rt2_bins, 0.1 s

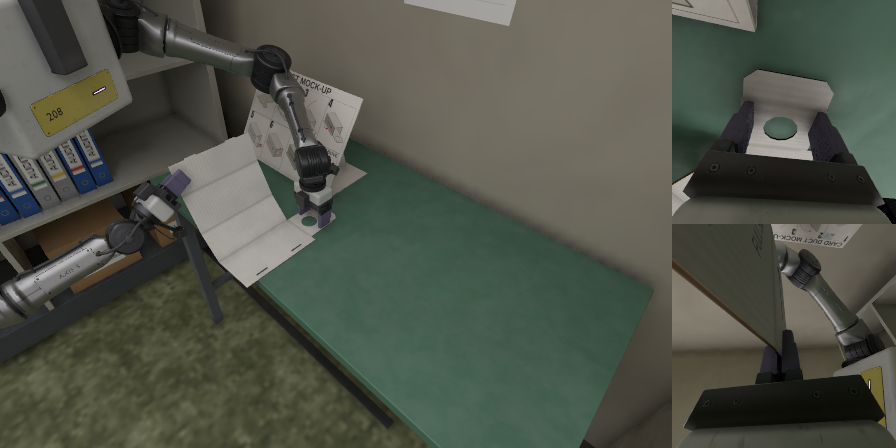R 304 -8 191, 30 88 36, -86 42 -29, 2. L 566 155 15, 0 0 -100, 90 -44 0, 68. Base. Camera 862 -593 704, -22 71 -67, 95 30 1

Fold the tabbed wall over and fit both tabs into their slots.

0 142 121 133 137 147 129 255 128 128 128 128 128 128 71 128 128 128
